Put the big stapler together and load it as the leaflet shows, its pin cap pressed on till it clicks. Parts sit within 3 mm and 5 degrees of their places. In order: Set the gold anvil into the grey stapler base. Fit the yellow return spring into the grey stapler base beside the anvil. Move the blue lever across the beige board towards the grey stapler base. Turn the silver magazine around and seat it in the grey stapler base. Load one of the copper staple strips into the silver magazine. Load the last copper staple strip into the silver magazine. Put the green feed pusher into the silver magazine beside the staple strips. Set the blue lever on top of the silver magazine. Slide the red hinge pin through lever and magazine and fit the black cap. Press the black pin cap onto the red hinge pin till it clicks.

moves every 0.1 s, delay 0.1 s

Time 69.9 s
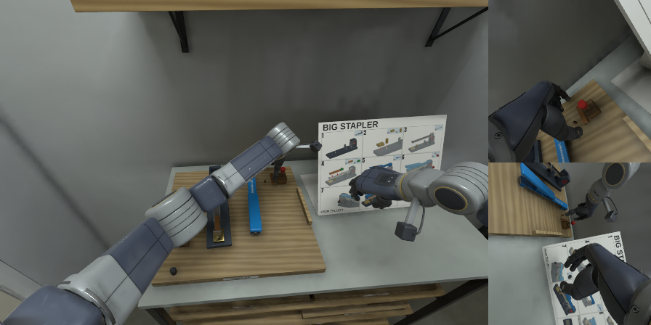C541 R580614344530591530430500571029t515525624i524569626m506568625r490541566l479539560e626558246 L525632391498600500503500400041t515492625i515415625m506456574r490460566l478461559e466591313

L499506499
L499501499
hold
hold
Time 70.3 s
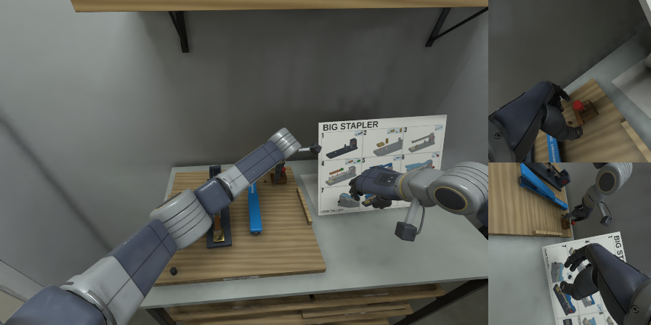C541 R580614344530591530430500571029t515525624i524569626m506568625r490541566l479539560e626558246 L525635392500600500507500400041t515492625i515415625m506456574r490460566l478461559e467591313

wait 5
R498499499 L498499499
hold
hold
hold
L498507498
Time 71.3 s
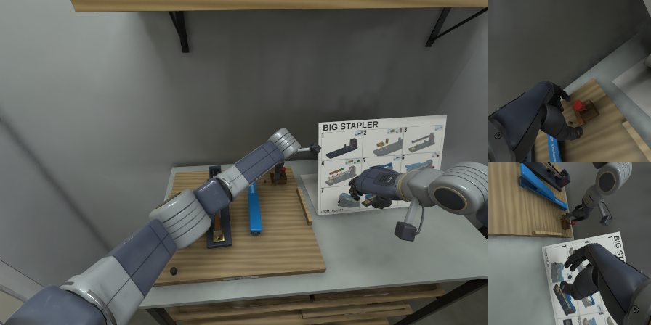C541 R580614344530591530430500571029t515525624i524569626m506568625r490541566l479539560e626558247 L525635392500600500507500400041t515492625i515415625m506456574r490460566l478461559e467591313

L498514499
L498516499
L499513499
L498508498
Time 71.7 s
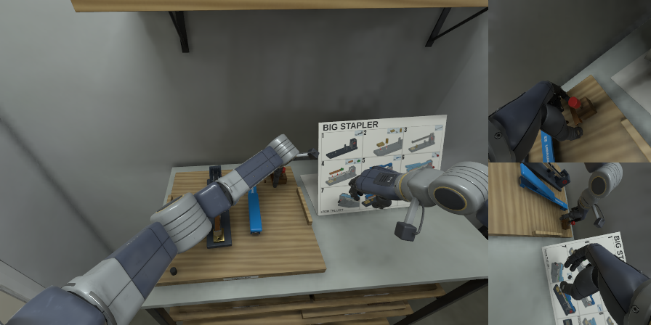C541 R580614344530591530430500571029t515525624i524569626m506568625r490541566l479539560e626558247 L525641392500600500507500400041t515492625i515415625m506456574r490460566l478461559e467593312

hold
L499499499
Lt500499500i500503500
Lt500494500i500508500m500500498r500499498l501499498
Lt500489499i500512499m500500497r500500497
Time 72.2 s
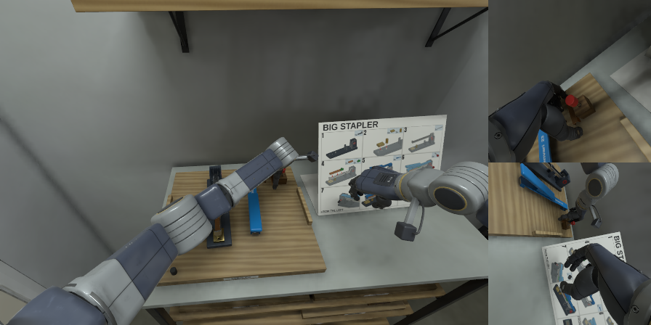C541 R580614344530591530430500571029t515525624i524569626m506568625r490541566l479539560e626558247 L525642392500600500507500400040t515492625i515416625m506456574r490460566l478461559e468594311

Lt500489499i500511499m500500497l501499497
Lt500489499i501511499m500500497r500500497
Lt500489499i501511499m500500497r500500497l500500498
Li501512499m500500497r500500497l500500498
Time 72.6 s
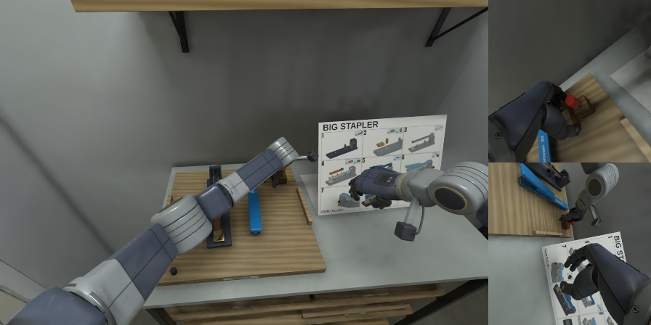C541 R580614344530591530430500571029t515525624i524569626m506568625r490541566l479539560e626558247 L525642392500600500507500400029t515485625i515424625m506456571r490460562l479460556e468594311

Lt501488498i501512498m500500497r500500497l500500498
Lm500500497l500499498
L498498498m500500497r500499497l500499498
L499492496
